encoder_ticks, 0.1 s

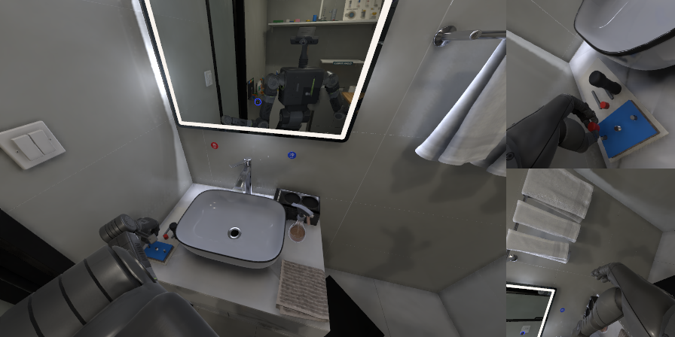R joints -6 32 45 121 93 -70 74, 384 -363 1127, 41 91 9, 85 -35 -39, 96, tips 15 -12 123, 21 106 124, 4 106 125, -13 107 122, -28 104 102. L joints 0 10 78 100 20 -80 -57, 136 648 769, -20 18 -96, -90 -41 11, 9, tips 15 -36 124, 25 -59 125, 6 -59 125, -10 -42 56, -22 -42 51. Torso joints 333. Base. Head 35 36. Camera 68 50 1439, 65 47 -60, 58 -82 -1
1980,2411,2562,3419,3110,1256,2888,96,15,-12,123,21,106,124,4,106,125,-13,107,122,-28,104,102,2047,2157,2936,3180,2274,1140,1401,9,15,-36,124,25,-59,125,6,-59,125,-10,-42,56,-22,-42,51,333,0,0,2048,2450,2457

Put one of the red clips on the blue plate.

1980,2411,2561,3419,3109,1256,2888,96,15,-12,123,21,106,124,4,106,125,-13,107,122,-28,104,102,2033,2144,2947,3186,2308,1171,1369,0,17,-53,118,22,-50,122,6,-51,122,-10,-42,56,-21,-42,51,333,0,0,2048,2448,2457
